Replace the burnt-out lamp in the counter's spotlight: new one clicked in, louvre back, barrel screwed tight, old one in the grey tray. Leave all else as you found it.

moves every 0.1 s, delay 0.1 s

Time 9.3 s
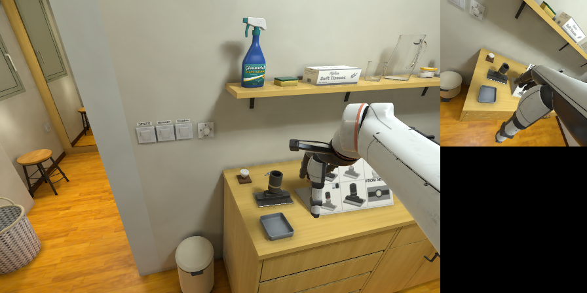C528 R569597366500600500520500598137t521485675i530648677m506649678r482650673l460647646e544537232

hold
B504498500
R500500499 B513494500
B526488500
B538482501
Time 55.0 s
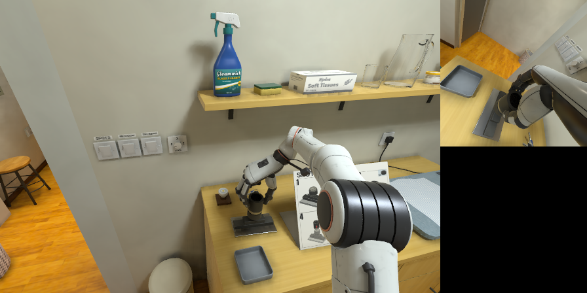C528 R538640401500600501400500496052t522530677i534602678m509603678r486561579l469560572e556557306

R500499499
hold
R500498498
hold
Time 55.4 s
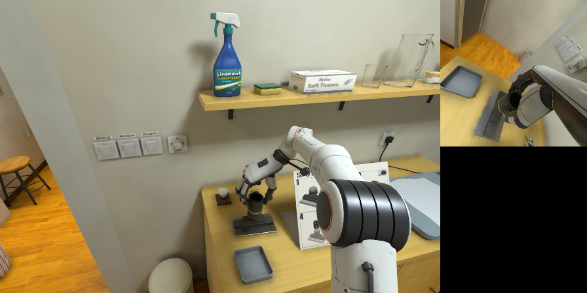C528 R538640401500600500400500496052t522530677i534602678m509603678r486561579l469560572e556557306

hold
hold
R501498499t501517497i499493499m500491498
R501496500t501523495i498490498m500488497
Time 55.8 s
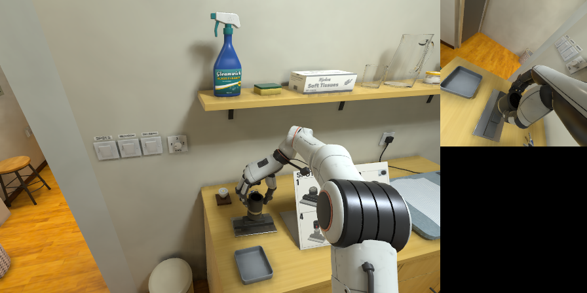C528 R538640400500600500400500496051t522531677i534602678m509603678r486561579l469560572e556557306

R501491500t501524495i498489498
R501486499t501526494i498487497m500485496
R501481499
R501478499
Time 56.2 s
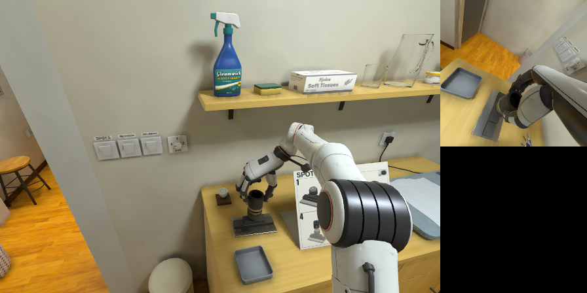C528 R538634401500600500400500496051t521531677i533602678m509603678r486561579l469560572e556557306

R501476499i499488498
R502475497
R505472491500501500500
R508472484500503500500
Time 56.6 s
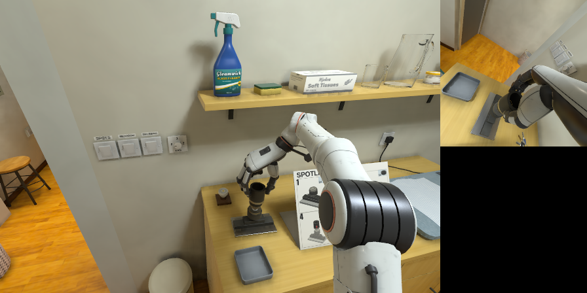C528 R539624399500600500400500497050t521531677i534602678m509603678r486561579l469560572e556555303

R510482483500509500500
R509495485499515500500
R508505485499517500500
R509509483500518500500
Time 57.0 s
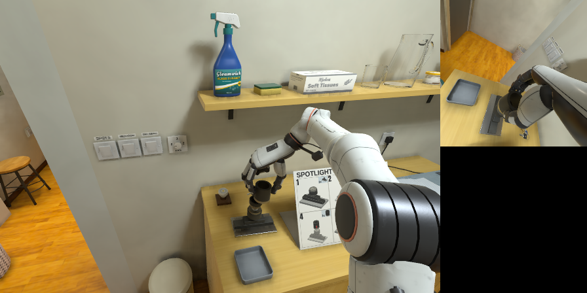C528 R543621392500600499402500519050t521531677i534601678m509603678r486561579l469560572e556547292

R512512479501518500500
R513514477501518500500
R514516476500518500500
R513516476500517500500
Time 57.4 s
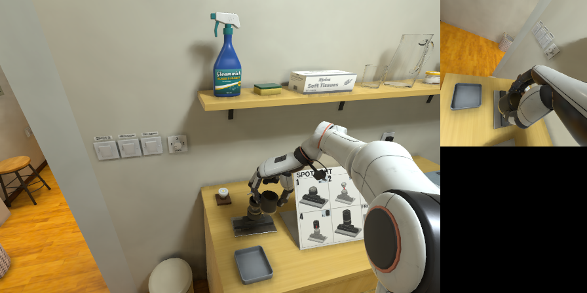C528 R548627384499600499410500543050t521531677i534601678m509603678r486561579l469560572e555541278

R513516476501517499500
R513516476501518499500
R514516476500518500500
R513516477500517500500
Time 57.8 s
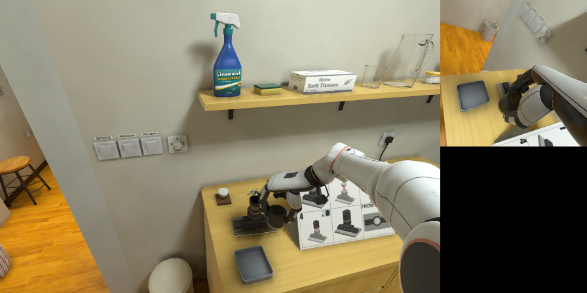C528 R554635375499600500424500566050t521531677i534601678m509603678r486561579l469560572e553537264

R512516479500517499500
R510515482500518499500
R508513485500518499500
R507513487500516499500
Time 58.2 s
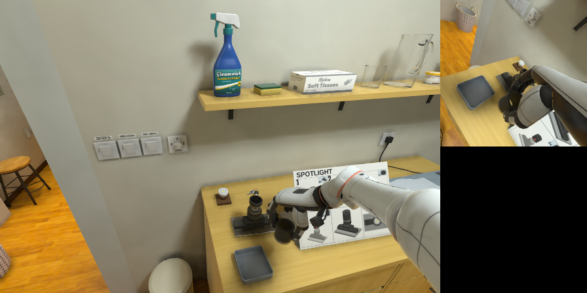C528 R558642367499600500445500584050t521531677i534601678m509603678r486561579l469560572e549536254

R508522486500512499500
R509533484500506499500
R507538487500502499500
R504533492t503526494
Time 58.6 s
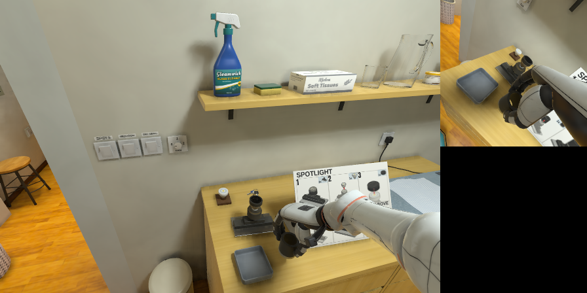C528 R562657361500600499456500590050t521531677i534601678m509603678r486561579l469560572e549536253

R502524496
R500514498
R500505500
R500501499
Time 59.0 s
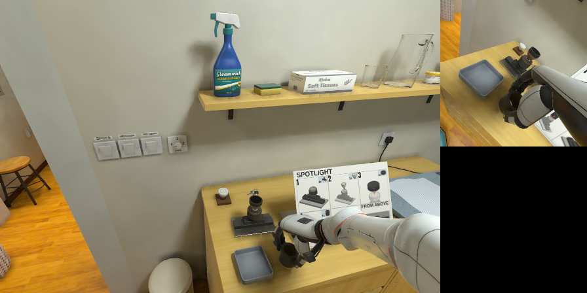C528 R562663360500600499456501590050t522531677i534601678m509603678r486561579l469560572e551536257

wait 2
R500499500
hold
R500499500
R500499501
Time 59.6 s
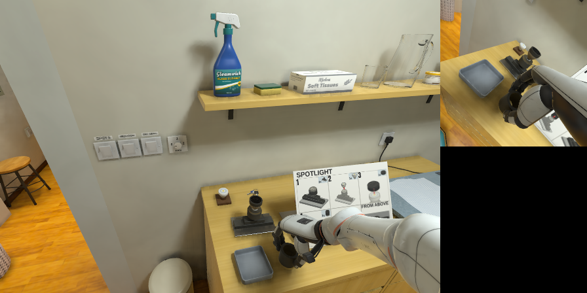C528 R562663360500600499456501590050t522531677i534601678m509603678r486561579l469560572e551536257

hold
hold
hold
R500501499
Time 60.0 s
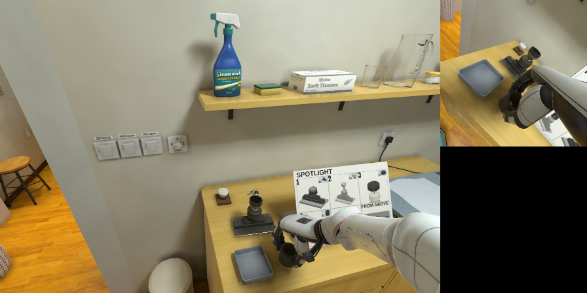C528 R562663361500600499456501590050t522531677i534601678m509603678r486561579l469560572e551536257

R500503499
R500505499
R501505500
R501505499
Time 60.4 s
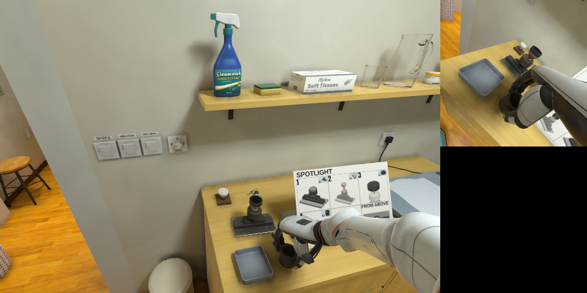C528 R562665361500600499456501590050t522531677i534601678m509603678r486561579l469560572e552536259

R500505499
R500505499
R500499499t501516497i499493499m500492498
Rt500503500i500499500m500499500
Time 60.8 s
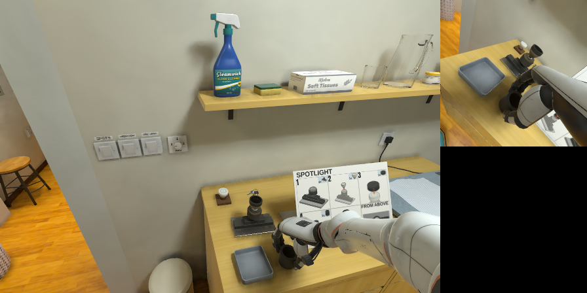C528 R562665361500600500456500590051t522530677i534602678m509603678r486561579l469560572e552536259

Rt500499500i500501500m500501500
Rt500499500i500502500m500501500
Rt500499500i500502500m500502500
Rt500498500i500503500m500503500
Rt500493500i500507500m500507500r500498503l501498503
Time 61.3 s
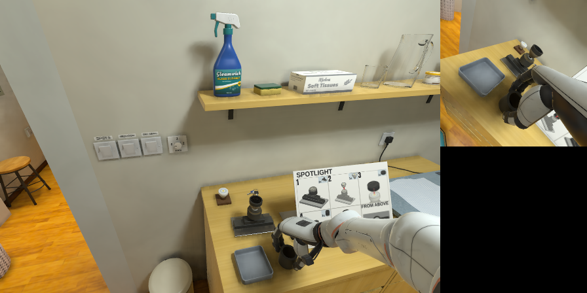C528 R562666361500600499456501590057t522528677i534605678m509606678r486561579l469560572e552536259

Rt499490500i499508500m500508500r500499505l500498504
Rt499493500r500496507l501497508
Rr500498508l500499504
Ri500501500r500500506
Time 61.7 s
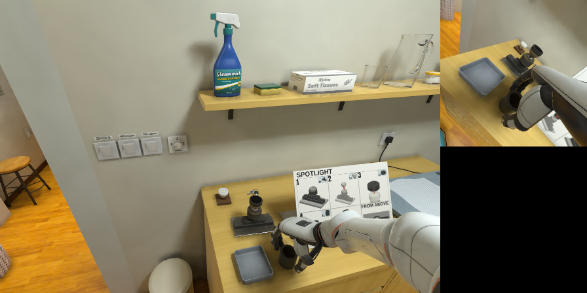C528 R562666361500600499456501590073t521519677i533612678m509614678r486557587l469557579e552536259

Rt500501500r500500506l500500502
Rr500500503
Rr500500503
Rr500500502l501500502
Rl501500502
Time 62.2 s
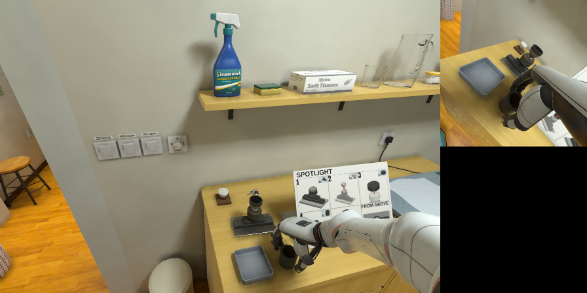C528 R562666361500600499456501590072t521520677i534612678m509614678r486557594l469557582e552536259

Rl501500502
Rl500499502
hold
Rl500499501
Rl501500501
R500496499
R500489499
R500476499
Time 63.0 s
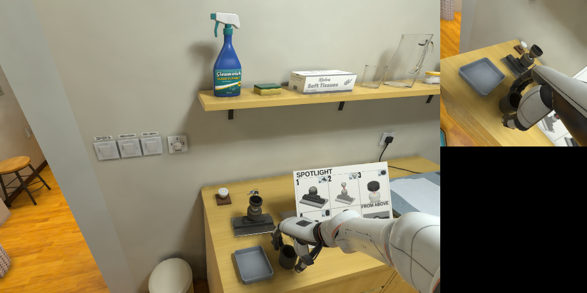C528 R562665360500600499456501590072t521520677i534612678m509614678r486557594l470556585e551536258

R501463499
R500454501
R498450504
R494453511500503500500
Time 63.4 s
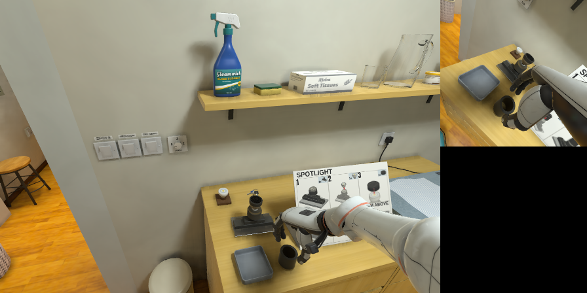C528 R562648361500600500456500590072t521520677i534613678m509614678r486557594l470556585e547535248

R488459521500506500500
R482468532499509501500
R478478540500512501500
R475486543500513500500
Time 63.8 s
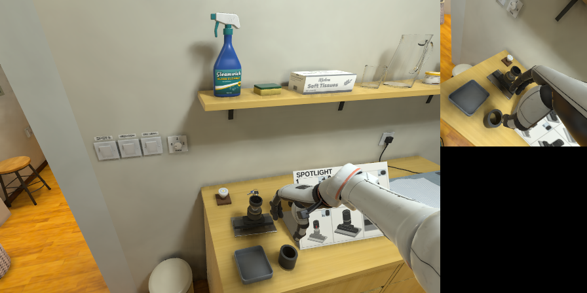C528 R556632372500600499466501594072t521520677i534613678m509614678r486557594l470556585e548535249

R474488544501513500500
R474489544502513500500
R475490543502513500500
R478492537502511500500
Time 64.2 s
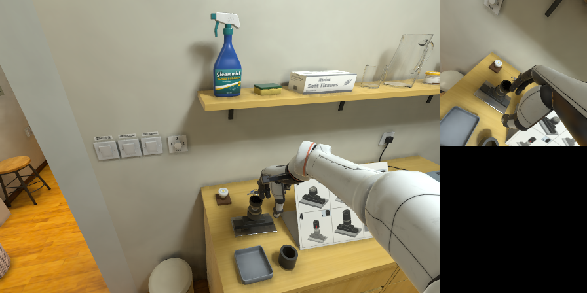C528 R545628391500600498485502599072t521520677i534613678m509614678r486557594l470556585e548536262

R483496529502508500500
R489502518502505500500
R496507508
R499507501
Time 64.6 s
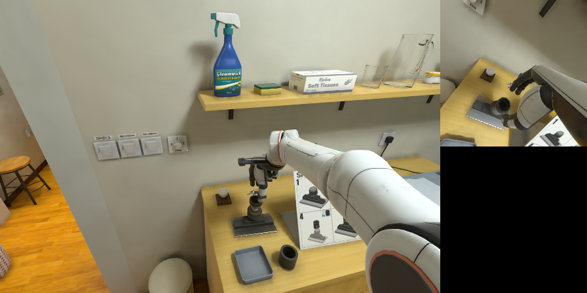C528 R538627402500600499496501600072t521520677i534613678m509614678r486557594l470556585e547538269

hold
R501500498
hold
hold
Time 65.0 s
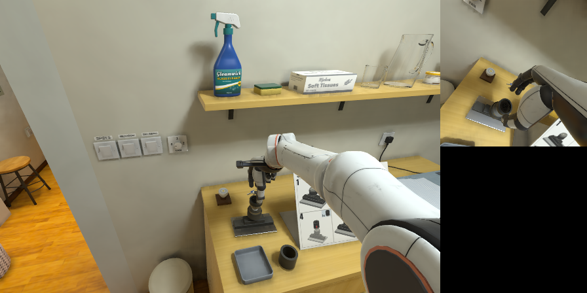C528 R538629402500600500496500600072t521520677i534613678m509614678r486557594l470556585e547538269

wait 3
R501499498
hold
hold
Rt500501500i500499500m500498500
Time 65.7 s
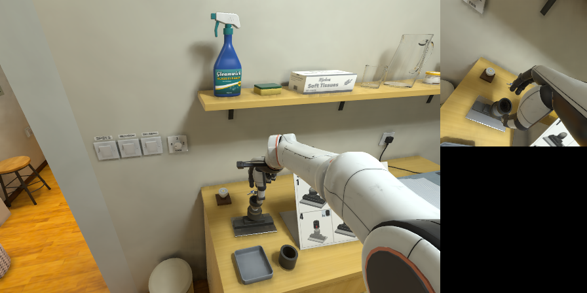C528 R538629402500600500496500600072t521520677i534612678m509613678r486557594l470556585e547538269

R501504499t500505500i500495500m500494500
R501510499
R501518498t500505500i500495500m500495500
R500521498t500503499i500498500m500498499r500500499l500500499
R500518498i500498500m500497500l500499500
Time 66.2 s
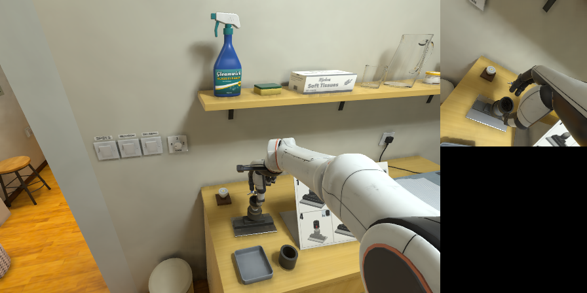C528 R538635402500600500496500600061t521525677i534607678m509607678r486557594l470556585e547538271

R500511499t500506500i500493500m500492500
R501504499t500511500i500488500m500489500
Ri500494500m500494500
Rt500499500m500495500l500501500
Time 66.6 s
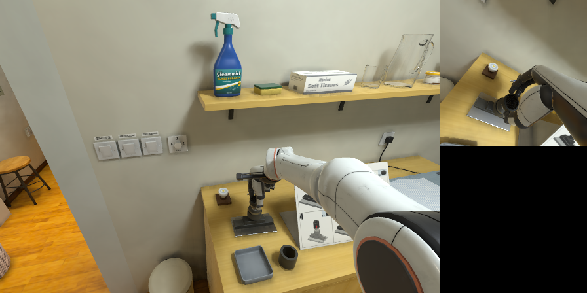C528 R538639402500600500496500600046t521532677i534599679m509599679r486557593l470555585e547539272

Rt500503499i500498499m500498499l500501499
Rt501508498i499494499m500495498r500500496l501501497
Rt501514497i499494498m500495497l501501496
R500498499i499494499m500495498r500500496
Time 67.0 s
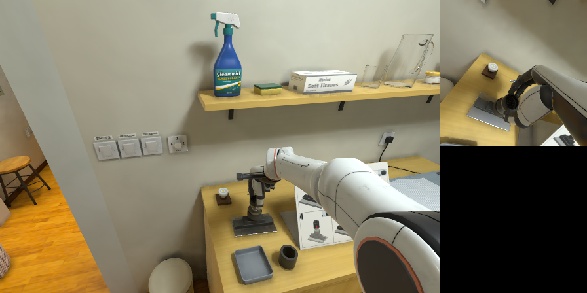C528 R538639402500600500496500600046t522532676i534598678m509598678r486557591l470556583e547538272

R500493499t501513498i499493499m500494499r500500496l501501496
R498486499m500494499r500500496
R488480499r500501496l501501497
R475481500r500501496l500501497
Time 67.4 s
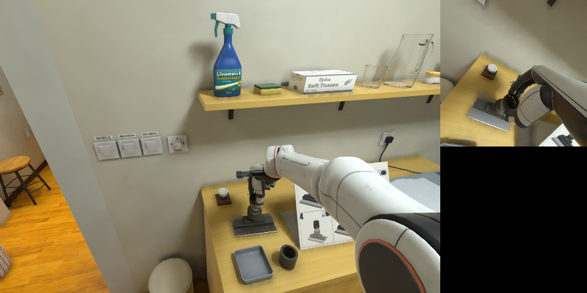C528 R537635402500600500496500600045t522532676i533598678m509598678r486557586l470557578e547538270

R463494501
R455510501r499501496l500501497
R453520501
R455523501r499501497l500501497
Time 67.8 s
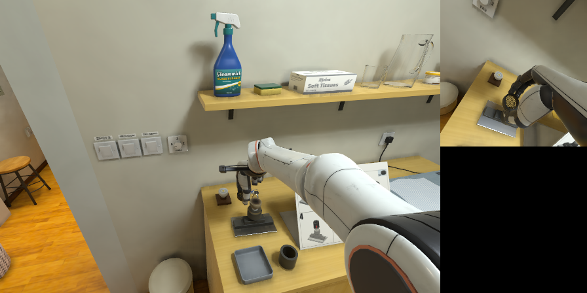C528 R520635402500600500496500600045t522532677i533598678m509598678r486558582l470558575e543539273

R463530501
R472538500r500502498
R484545499
R493547499
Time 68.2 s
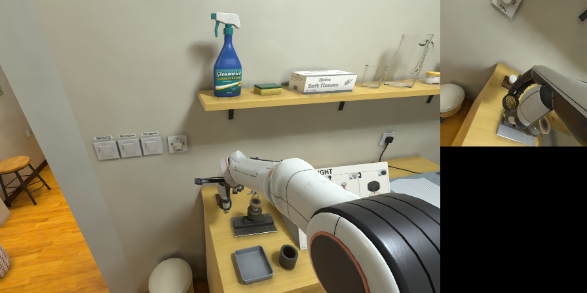C528 R505652403501600499496501600045t522532677i533598678m509598678r486560579l469559572e538542281

R499543499
R501535499
R502523498
R502513498
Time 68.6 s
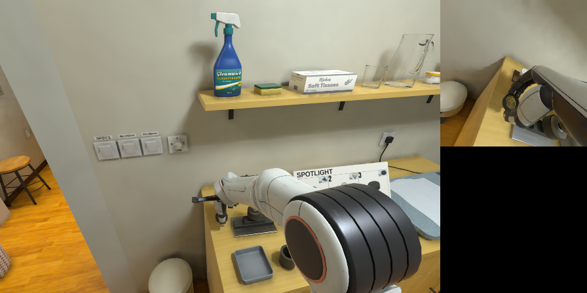C528 R504667403500600499496501600045t522532677i533598678m509598678r486560579l469559572e536546288

R501504499
hold
R501499499
hold
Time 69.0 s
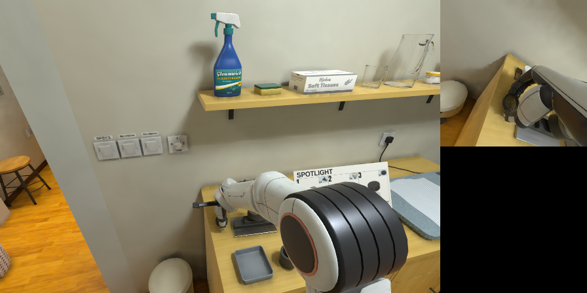C528 R504670403500600500496500600045t522532677i533598678m509598678r486560579l469559572e536546289

hold
R501501499
R501504499
R501505499
R501505498
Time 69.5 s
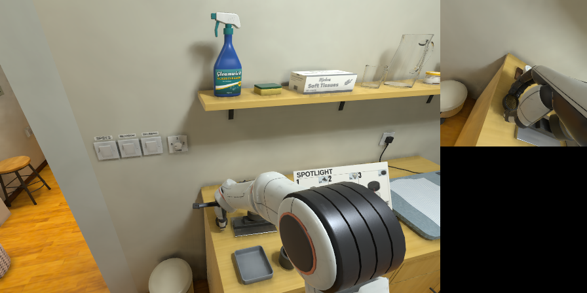C528 R504671403500600500496500600045t522532677i533598678m509598678r486560579l469559572e535547290

R501504498
R501504499
R501499499
hold
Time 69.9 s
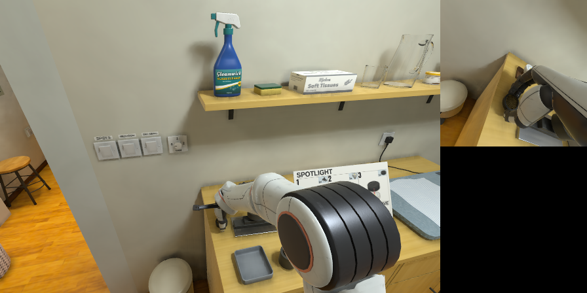C528 R504672403500600500496500600045t522532677i533598678m509598678r486560579l469559572e535547290

R501499499
hold
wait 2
Rt500506499i500497499m500497499
R501498499t500499500i500499500m500499500
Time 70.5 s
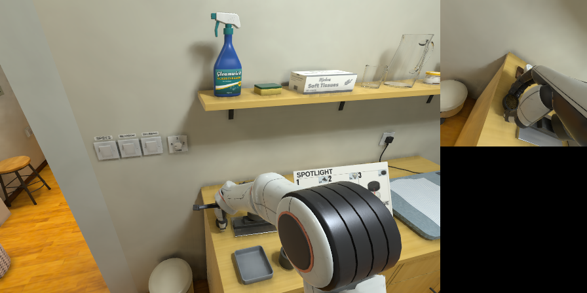C528 R504672403500600500496500600045t522532677i534598678m509598678r486560579l469559572e535547290

Ri500501500m500501500
Rt500499500i500502500m500502500
Rt500499500i500503500m500503500
Rt500498500i500503500m500503500
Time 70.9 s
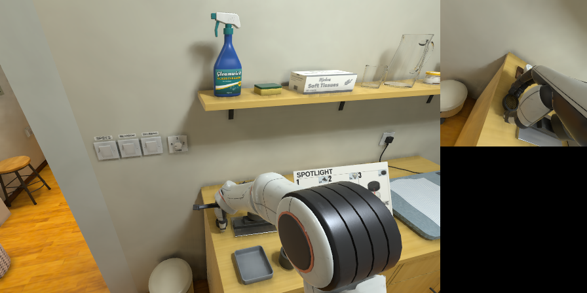C528 R505672403500600500496500600049t521530677i534600678m509600678r486560579l469559572e535547290

Rt500492500i500509500m500509500r500500504l500498504
Rt500489500i500512500m500513500r500498505
Rt500492500r500498510l501497508
Rl501498506
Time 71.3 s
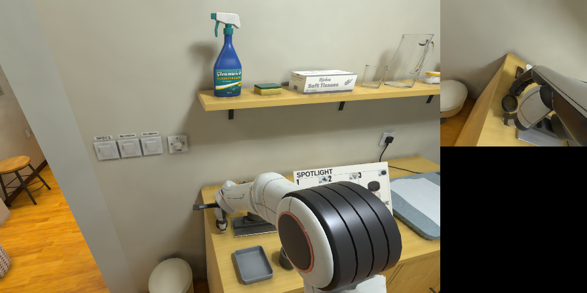C528 R504672403500600500496500600071t521520677i534612678m509612678r486558585l469557577e535547290

Rl501500505
R501498499r500500503l500500502
R501492498r500500503l500500503
R501484498
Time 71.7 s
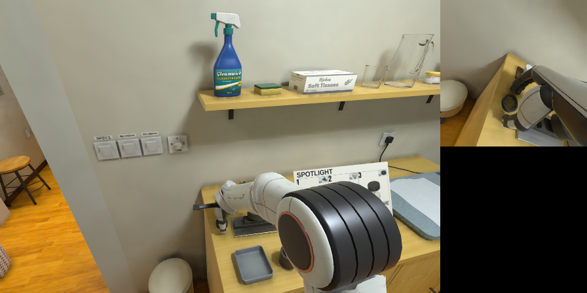C528 R505671403500600500496500600073t521519677i534613678m509614678r486558591l469556582e536546289

R501470499r500499502l501500502
R501459499
R502451499
R504449499i500499500m500499500
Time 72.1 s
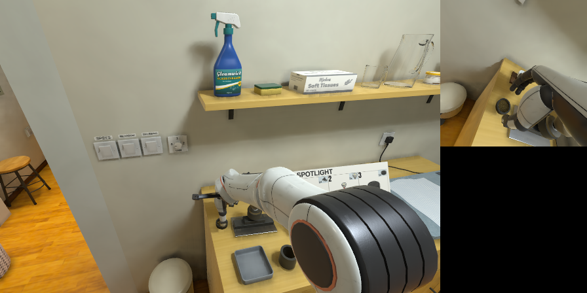C528 R505655403500600500496500600073t521520677i534613678m509614678r486557593l470556584e538543282

R513450499t500505499i500497499m500497499r500500499
R523455498t500502500i500498500m500498500r500500501
R535464498t500501500m500499500
R544473498i500501500r500500501
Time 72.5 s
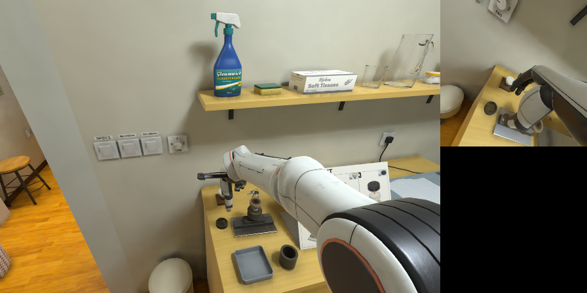C528 R514636403500600501496499600069t521522676i534611678m509612678r486557594l470556584e542539274

R549479497
R548483497
R542489497
R533495498
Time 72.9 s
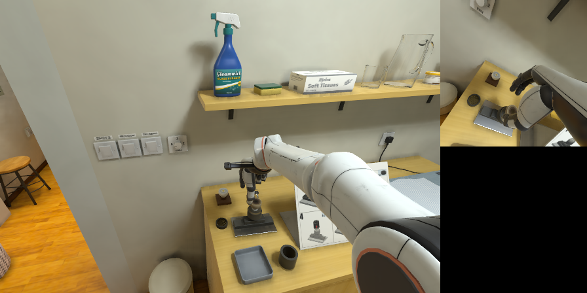C528 R533629402499600500495500600069t521521677i534612678m509612678r486557594l470556584e546538269

R519502498
R507506499
R501505499
hold
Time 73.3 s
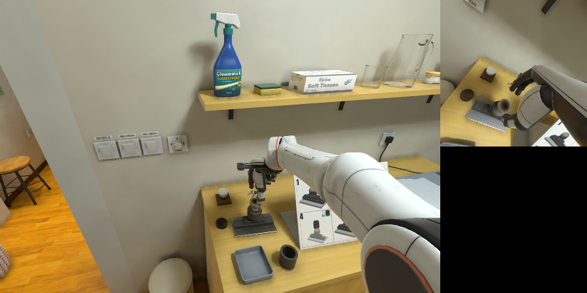C528 R538631402499600500496500600069t521521677i534612678m509612678r486557594l470556584e547538270

R500499499
hold
hold
R500505499t500505500i500495500m500494500
R500511500
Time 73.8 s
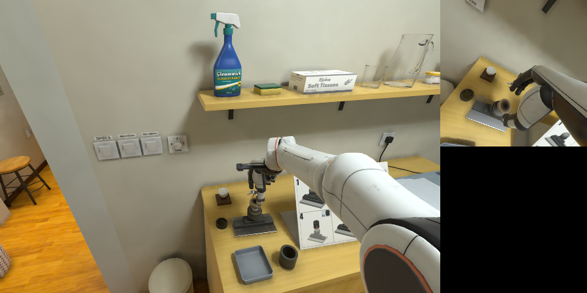C528 R538631402500600500496500600069t521522677i534612678m509612678r486557594l470556584e547538270

R500518500i500495500m500494500
R501521499t500506500i500494500m500495500
R501518498t500510500i500489500m500490500
R501510499t500511500i500488500m500488500
